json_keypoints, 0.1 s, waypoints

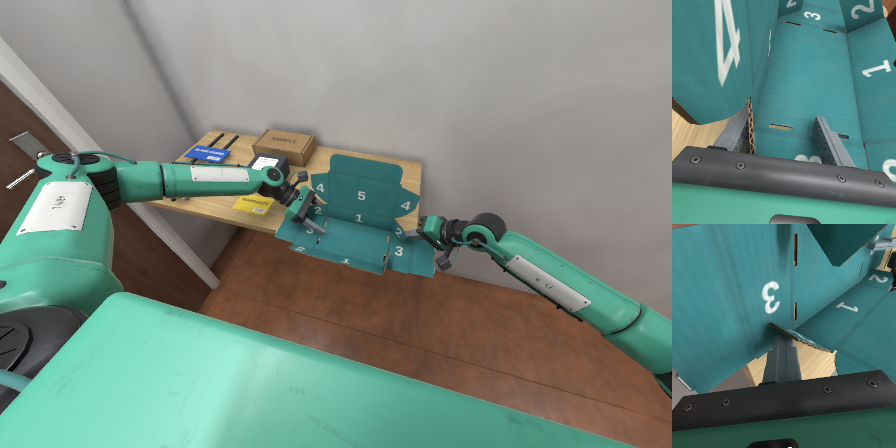R 576 -80 30, 29 67 -68, -10 73 68, 0. L 573 175 17, -3 -81 -59, -100 4 0, 70. Base. Head 15 51. Camera 127 19 586, 61 16 -78, 26 -97 0
{"right": {"points": [540.3, -160.5, 111.6, 576.5, -87.2, 23.2, 574.5, -72.6, 36.7]}, "left": {"points": [576.6, 272.5, 87.7, 528.4, 177.0, 17.2, 617.9, 173.8, 17.2]}, "base": [0.0, 0.0, 0.000], "head": [0.262, 0.888]}

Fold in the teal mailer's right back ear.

{"right": {"points": [518.1, -114.9, 111.6, 553.9, -41.5, 23.2, 551.9, -26.9, 36.7]}, "left": {"points": [572.9, 272.7, 77.3, 525.1, 178.8, 4.8, 613.6, 174.8, 5.7]}, "base": [0.4, 0.0, 0.000]}
